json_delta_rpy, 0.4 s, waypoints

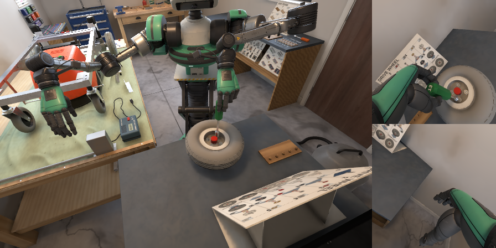R 584 -436 281, 0 0 -100, 89 46 0, 95, tips 15 -8 124, 21 102 126, 4 102 125, -12 103 122, -27 100 104. L 473 109 270, 0 -1 -100, -100 -8 0, 22, tips 15 -28 124, 24 -67 125, 7 -63 125, -10 -43 56, -22 -42 51. Base. Camera 1016 50 690, -72 -11 -69, -8 99 -7

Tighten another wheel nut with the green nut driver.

{"right": {"position": {"x": -0.3, "y": -0.1, "z": 0.3}, "rotation": {"roll": -0.1, "pitch": 0.0, "yaw": 0.0}, "grip": 1.00, "thumb": {"thumb_x": -0.3, "thumb_y": -1.0, "thumb_z": 0.3}, "index": {"index_x": 0.1, "index_y": 0.6, "index_z": -0.6}, "middle": {"middle_x": 0.0, "middle_y": -0.1, "middle_z": 0.0}, "little": {"little_x": -0.3, "little_y": 1.4, "little_z": -0.8}}, "left": {"position": {"x": 2.0, "y": 0.2, "z": -4.0}, "rotation": {"roll": 0.5, "pitch": 0.0, "yaw": -4.1}, "grip": 0.09, "thumb": {"thumb_x": 1.7, "thumb_y": -17.9, "thumb_z": -5.0}, "index": {"index_x": -0.9, "index_y": 9.6, "index_z": -2.7}, "middle": {"middle_x": -0.2, "middle_y": 6.5, "middle_z": -2.3}, "ring": {"ring_x": -0.4, "ring_y": 0.5, "ring_z": -0.2}, "little": {"little_x": 0.4, "little_y": 0.0, "little_z": -0.1}}}
